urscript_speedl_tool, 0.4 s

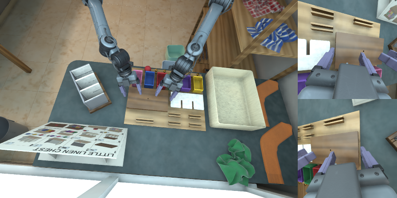R -43 716 329, 26 86 -43, -96 26 -6, 80. L 135 716 316, -32 86 -40, -95 -26 19, 80. Base. Camera 796, 6 92 38, 100 -7 0

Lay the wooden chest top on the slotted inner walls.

speedl(in_tool([-0.030, 0.000, 0.058, 0.00, 0.01, 0.00]), a=5) # right
rq_move(37) # right
speedl(in_tool([-0.026, -0.005, 0.058, -0.02, 0.00, 0.02]), a=5) # left
rq_move(38) # left
set_base([0.000, 0.000, 0.000])
